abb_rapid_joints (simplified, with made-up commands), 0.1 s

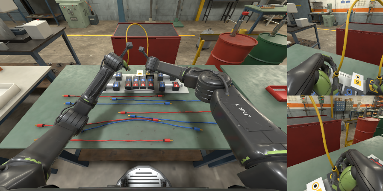R joints 83 5 -98 48 -141 53 -57, 755 -35 81, 46 38 -80, 70 -71 7, 3, tips 17 34 107, 18 58 108, 6 46 62, -10 43 55, -22 42 51. L joints 52 13 -35 85 8 -79 84, 681 105 135, 42 -41 -81, -76 -64 -7, 3, tips 17 -32 107, 22 -56 109, 6 -45 62, -10 -43 55, -22 -42 50. Torso joints 411. Base. Head 0 49. Camera 103 1 527, 66 0 -75, 0 -100 0
T_ROB_R: MoveAbsJ [83.3,4.9,-98.4,47.5,-141.3,52.7,-56.9], v10, fine, tool0;
T_ROB_R: g_MoveTo 3.2;
T_ROB_R: Set_thumb [16.8,33.7,106.6];
T_ROB_R: Set_index [18.3,58.2,108.1];
T_ROB_R: Set_middle [6.2,45.7,62.1];
T_ROB_R: Set_ring [-10.0,42.9,55.4];
T_ROB_R: Set_little [-21.8,42.4,50.7];
T_ROB_L: MoveAbsJ [52.3,12.9,-34.9,84.6,7.6,-78.6,83.7], v10, fine, tool0;
T_ROB_L: g_MoveTo 3.1;
T_ROB_L: Set_thumb [16.9,-32.5,107.3];
T_ROB_L: Set_index [22.3,-55.7,109.0];
T_ROB_L: Set_middle [6.3,-45.4,61.7];
T_ROB_L: Set_ring [-9.9,-43.0,55.4];
T_ROB_L: Set_little [-21.9,-41.8,50.4];
Set_torso [411.0];
Set_base [0.0,0.0,0.0];
Set_head [0.1,48.7];

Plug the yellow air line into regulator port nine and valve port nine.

T_ROB_R: MoveAbsJ [82.2,-0.5,-98.0,37.6,-139.9,49.2,-60.2], v400, fine, tool0;
T_ROB_R: g_MoveTo 0.0;
T_ROB_R: Set_thumb [18.9,52.7,95.5];
T_ROB_R: Set_index [22.3,40.2,96.1];
T_ROB_R: Set_middle [6.3,45.6,62.2];
T_ROB_R: Set_ring [-10.0,42.6,54.7];
T_ROB_R: Set_little [-21.3,42.3,51.0];
T_ROB_L: MoveAbsJ [52.3,12.9,-34.9,84.7,7.6,-78.6,83.7], v10, fine, tool0;
T_ROB_L: g_MoveTo 0.0;
T_ROB_L: Set_thumb [16.9,-38.4,103.5];
T_ROB_L: Set_index [20.7,-44.2,101.3];
T_ROB_L: Set_middle [6.3,-45.4,62.7];
T_ROB_L: Set_ring [-10.0,-43.1,55.1];
T_ROB_L: Set_little [-21.3,-41.3,50.4];
Set_base [-0.1,-0.2,0.0];
